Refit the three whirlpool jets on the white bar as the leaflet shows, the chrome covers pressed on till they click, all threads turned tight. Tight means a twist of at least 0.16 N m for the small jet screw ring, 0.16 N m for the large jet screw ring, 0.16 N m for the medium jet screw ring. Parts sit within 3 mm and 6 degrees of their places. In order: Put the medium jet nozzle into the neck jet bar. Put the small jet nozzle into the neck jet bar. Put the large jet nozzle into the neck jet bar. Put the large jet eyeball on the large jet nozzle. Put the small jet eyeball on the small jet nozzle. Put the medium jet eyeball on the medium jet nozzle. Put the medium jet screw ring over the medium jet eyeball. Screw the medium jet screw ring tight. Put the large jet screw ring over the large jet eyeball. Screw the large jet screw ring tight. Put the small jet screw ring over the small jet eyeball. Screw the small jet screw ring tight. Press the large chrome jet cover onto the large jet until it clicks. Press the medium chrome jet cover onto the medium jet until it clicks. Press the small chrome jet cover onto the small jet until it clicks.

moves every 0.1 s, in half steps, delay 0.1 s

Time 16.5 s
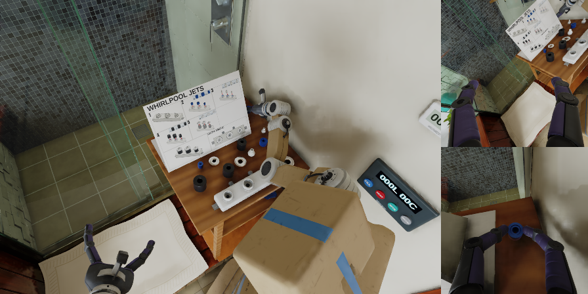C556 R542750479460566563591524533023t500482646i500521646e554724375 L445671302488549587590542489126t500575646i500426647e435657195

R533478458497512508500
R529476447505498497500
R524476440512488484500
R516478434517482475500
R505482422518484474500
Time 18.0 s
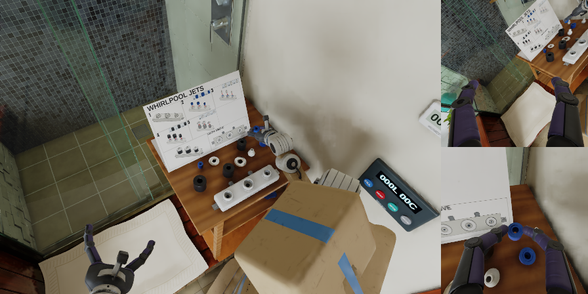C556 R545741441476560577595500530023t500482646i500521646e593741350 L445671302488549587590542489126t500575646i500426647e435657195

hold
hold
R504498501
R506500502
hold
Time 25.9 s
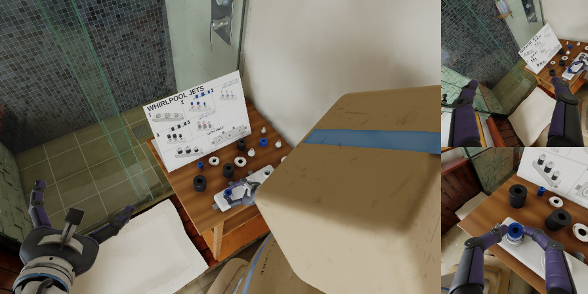C556 R514744366432566532543500590023t500482646i500521646e612681321 L445617301488549587590542489126t500575646i500426647e433609201

R503512500
hold
hold
hold
Rt500505498i500491497
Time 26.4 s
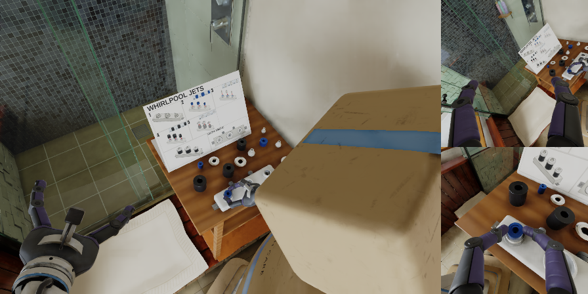C556 R514746366432566532543500590023t500482646i500521646e612682321 L445617301488549587590542489126t500575646i500426647e433609201

Rt500501500i500499500
Rt500498500i500502500
R503496500t500496500i500504500
R500482503t500490500i500508500
R497466508500500497500
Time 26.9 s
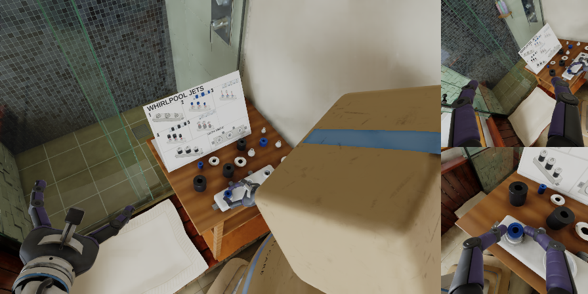C556 R514745366432566532543500590032t500476646i500526646e612682321 L445617301488549587590542489126t500575646i500426647e433609201

R481462528498502493500i500503500
R462470552496506492500t500499500
R449486572494510488500
R443500579491510485500
R440508583491510485500
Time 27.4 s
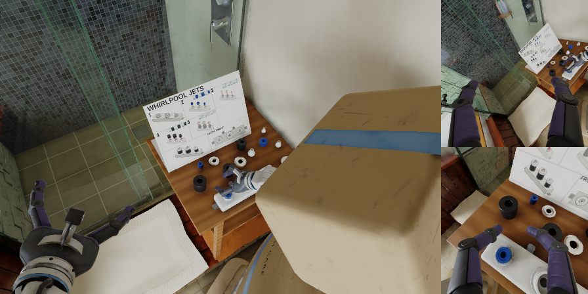C556 R504740379440573533547500588041t500471646i500529646e599687330 L445617301488549587590542489126t500575646i500426647e433609201

R440508583491510485500e403514569
R440510583491514485500e397504569
R445510579491516485500
R452516567491516488500
R464522553495516491500
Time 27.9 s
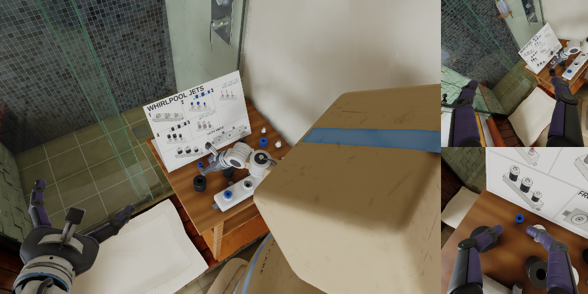C556 R490744398452581533557500582041t500471646i500529646e579688343 L445617302488549587590542489126t500575646i500426647e433609201

R478526531497512495500
R490522515500508497500
R499512504
hold
hold
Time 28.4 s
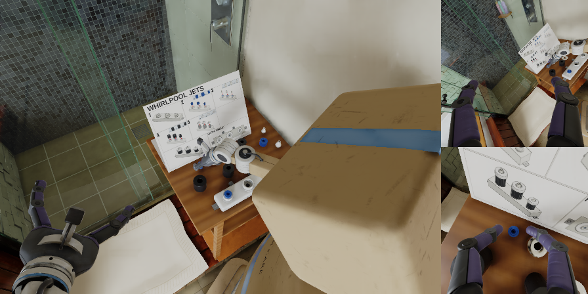C556 R486749404458584535563499578041t500471646i500529646e567686349 L445616301488549587590542489126t500575646i500426647e433609201

hold
R503498500
hold
R504498498
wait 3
R502510497t500506500i500495500
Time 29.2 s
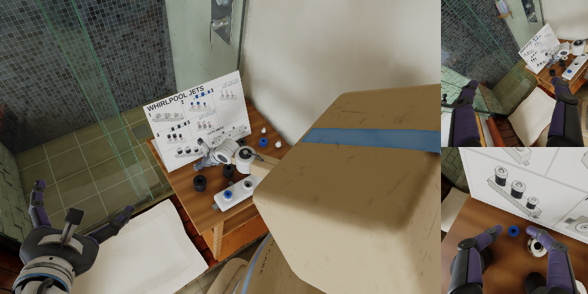C556 R486749404458584535563499578041t500471646i500529646e568686349 L445617301488549587590542489126t500575646i500426647e433609201

R501522496
R501526496t500506500i500495500
R501520498t500506499i500495500
Rt500506500i500495500
R503502500t500506500i500495500
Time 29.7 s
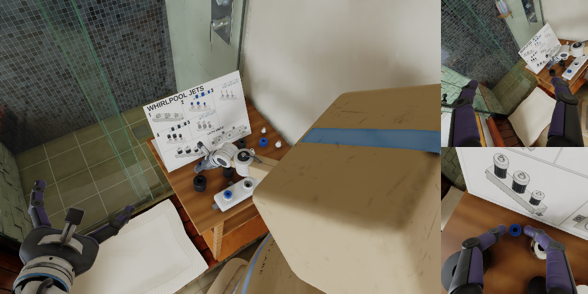C556 R485755404458584535563499578027t500479646i500523646e566685349 L445617301488549587590542489126t500575646i500426647e433609201

Rt500505500i500495500
Rt500503500i500495500
Rt500504498i500495498
R503494500t500508497i500489496
R503478500t500511495i500484493
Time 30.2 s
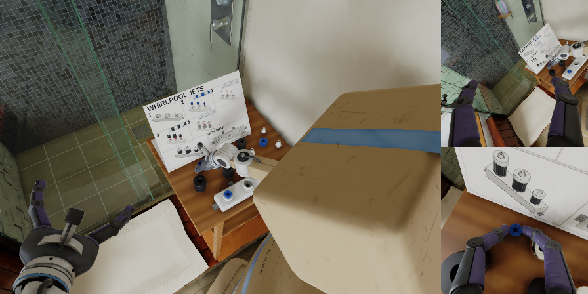C556 R485755404458584535563499578019t500484646i500519646e566685349 L445617301488549587590542489126t500575646i500426647e433609201

R508458499
R527438495t500511496i500484494
R547432492500502500500e551512487
R574446487500506500500e566512478
R593468482498510499500e576510468
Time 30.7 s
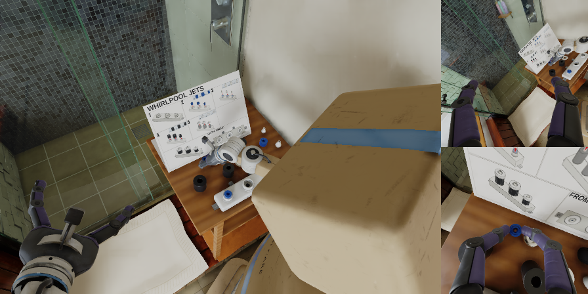C556 R494742402458583536564499577017t500484646i500518646e577688345 L445617301488549587590542488126t500575646i500426647e433609201

R604484480497516500500e579506461
R604490480500518500500
R604492480500520500500
R607494480500522500500
R607494480500522500500
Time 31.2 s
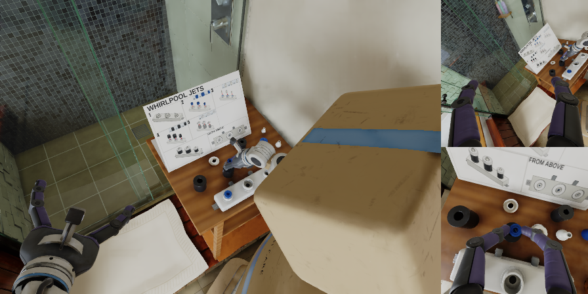C556 R521739397464584541575500566017t500484646i500518646e598687333 L445617301488549587590542489126t500575646i500426647e433609201

R607494480500522500500e574478461
R603494482500522500500
R602494484501524498500
R589498484501520498500
R575504485500518500500
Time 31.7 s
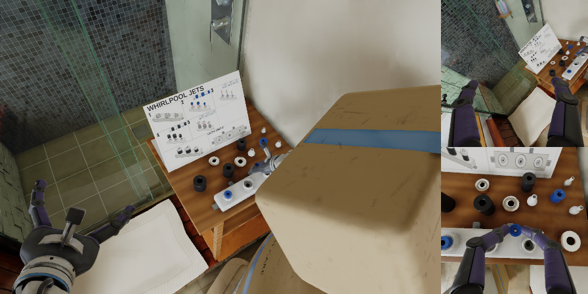C556 R547738392473584547586500550017t500484646i500518646e615681322 L445616301488549587590542489126t500575646i500426647e433609201

R550512491500512500500
R529518495
R513514500
R506504499500502500500
hold
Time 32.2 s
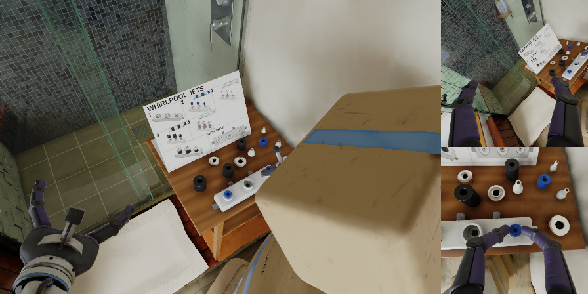C556 R554741391475584549589500545017t500484646i500518646e618678318 L445617302488549587590542489126t500575646i500426647e433609201

hold
R500506500
R500512500
R502516501e498502509
R502516501
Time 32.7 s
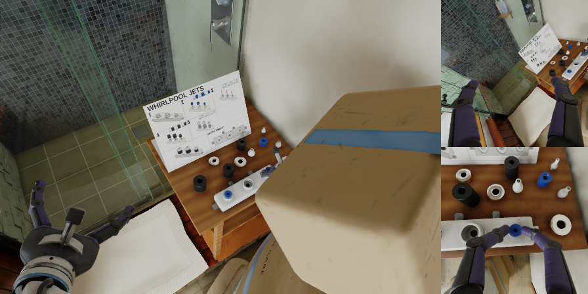C556 R553743391476584549589500545017t500484646i500518646e617679319 L445616301488549587590542489126t500575646i500426647e433609201

R503514500
R503512500
hold
hold
hold
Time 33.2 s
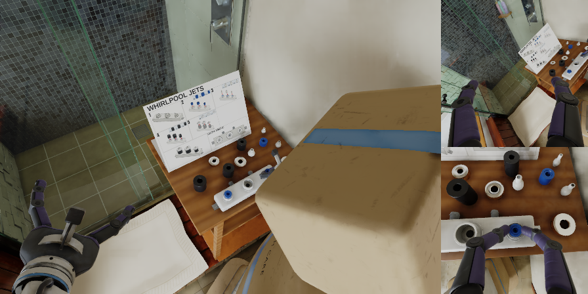C556 R553746391475584549589500545017t500484646i500518646e617679319 L445617301488549587590542489126t500575646i500426647e433609201

Rt500506498i500492498
Rt500501500i500499500
Rt500498500i500502500
Rt500496500i500504500
R502484504t500487500i500510500
R502472514t500481499i500517500
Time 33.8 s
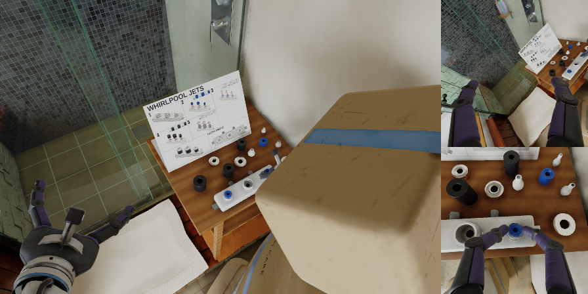C556 R553745391476584549589500545027t500479646i500523646e617679319 L445617302488549587590542489126t500575646i500426647e433609201

R504474544502506501500t500486499i500512500
R503488574502508501500t500493500i500506500
R504502598503510500500
R504510608503508500500
R505512611503506502500e466516575
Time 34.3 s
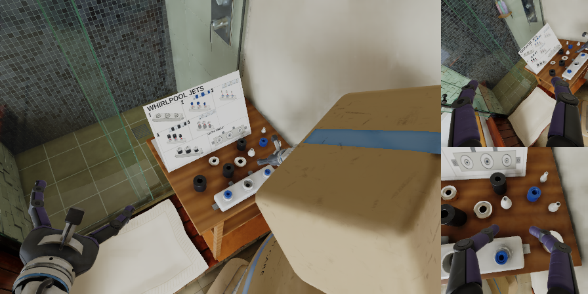C556 R554743411479583552592499539053t500465646i500534646e612683331 L445617302488549587590542489126t500575646i500426647e433609201

R505512606503504502500
R507514595502504501500
R507514579502502501500
R505516555
R504516531
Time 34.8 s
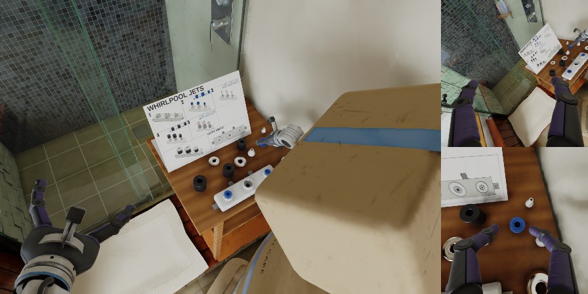C556 R555748434479582554593500537053t500465646i500534647e604684347 L445616302488549587590542489126t500575646i500426647e433609201

R503510512
hold
R501498498
hold
R500500497t500505500i500495500
R498510496
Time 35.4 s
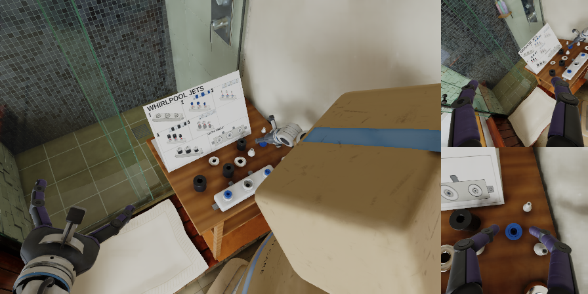C556 R555750436479582554593500537053t500465646i500534647e603684349 L445616302488549587590542489126t500575646i500426647e433609201

R498520496502502501500t500506500i500495500
R500524497t500506500i500495500
R500520497t500506500i500495500
R500510497t500506500i500495500
Rt500506500i500495500
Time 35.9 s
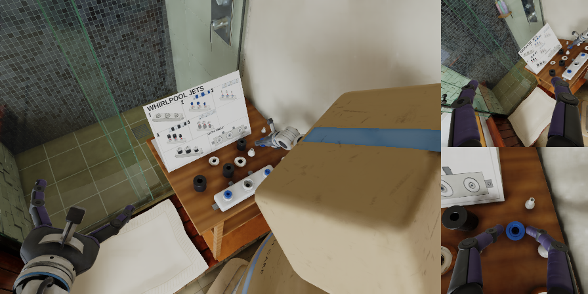C556 R554755435479581554593500536037t500473646i500527647e601685349 L445617302488549587590542489126t500575646i500426647e433609201

Rt500506500i500495500
Rt500503499i500497499
Rt500506497i500490497
R503494500t500510496i500484495
R502478497500498500500t500511496i500483494
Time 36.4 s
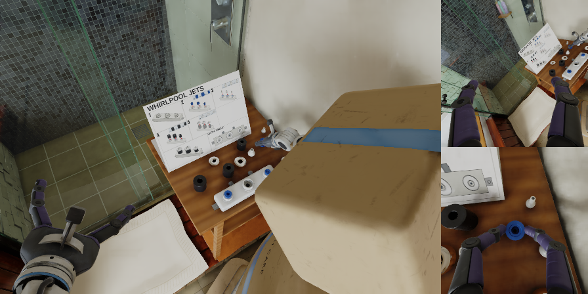C556 R554755435479581554593500536030t500478646i500525647e601685349 L445616302488549587590542489126t500575646i500426647e433609201

R499460489i500483495e517496495
R489448466500496500500
R480444441500492500500
R472456419500488500500
R469472407500486500500
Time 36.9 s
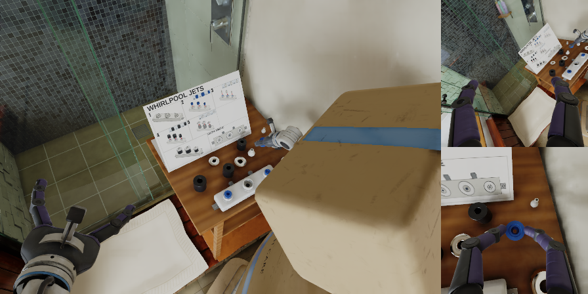C556 R551744425476581553591500541029t500478646i500524646e607684341 L445616302488549587590542489126t500575646i500426647e433609201

R465482399500482500500e528494451
R466486402500480500500e528492458
R467486403500478500500e525490461
R466486402499476502500e521488460
R466486402499474502500e520488462
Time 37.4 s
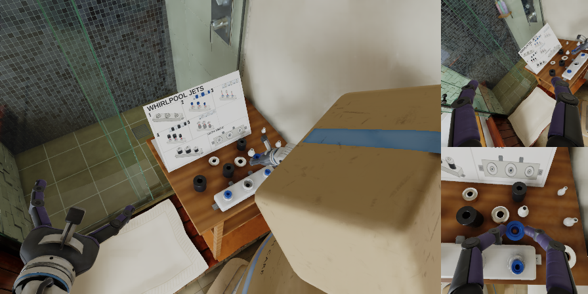C556 R542740402469581549584499555029t500478646i500524646e612683331 L445616302488549587590542489126t500575646i500426647e433609201

R467486406500472500500e517488465
R472492417500474500500e514490473
R476498430500476500500
R484508452499482502500
R493514474499490502500
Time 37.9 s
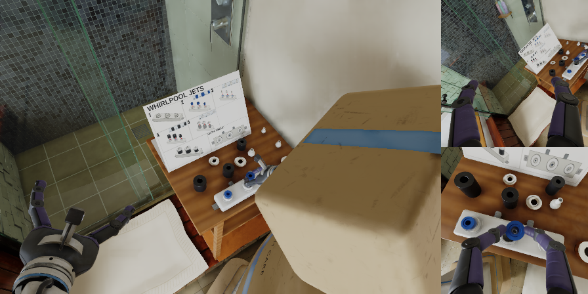C556 R534739379458581540568500573029t500478646i500524646e617680323 L445617301488549587590542489126t500575646i500426647e433609201

R500512490
hold
hold
hold
R503506502
R503512502
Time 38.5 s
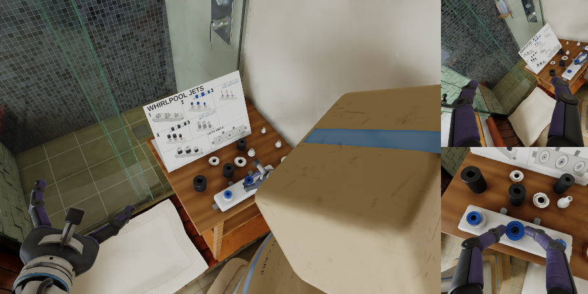C556 R534741378457581539568500574029t500478646i500524646e617680322 L445617301488549587590542489126t500575646i500426647e433609201

R503516502
R502514501
R503514500
R501512498
R501506498
